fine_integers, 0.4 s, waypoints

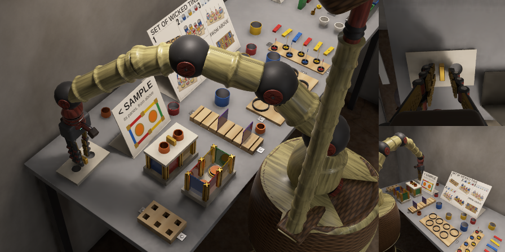R 673 376 45, -1 -1 -100, 14 -99 1, 30. Base. Camera -300 985 1398, 44 -52 -74, -75 -66 2
67318,37588,4484,31244,2159,-155,3001,0,0,0

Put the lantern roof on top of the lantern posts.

67287,37574,3571,31296,2028,-42,3000,-7,52,1
